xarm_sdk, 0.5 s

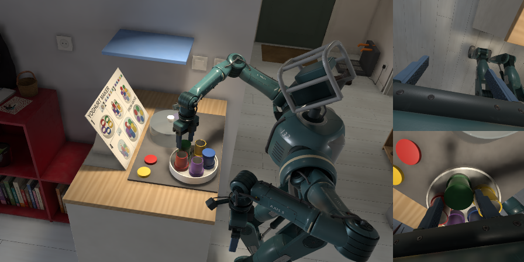R 495 -71 122, 0 1 -100, -57 -82 -1, 63. L 273 396 177, 0 0 -100, 0 -100 0, 110. Base. Camera 369 1082 1065, 6 -80 -60, -99 -13 7
right.set_servo_cartesian([494.7, -71.2, 122.3, -179.6, 0.1, -34.9])
right.set_gripper_position(484)
left.set_servo_cartesian([273.5, 395.6, 176.8, -180.0, 0.0, 0.0])
left.set_gripper_position(850)
base.move(0.0, 0.0, 0.0)

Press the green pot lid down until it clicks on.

right.set_servo_cartesian([494.5, -71.3, 130.4, -179.6, 0.0, -35.0])
right.set_gripper_position(260)
left.set_servo_cartesian([273.3, 395.6, 176.8, -180.0, 0.0, 0.0])
base.move(0.0, -0.1, 0.0)
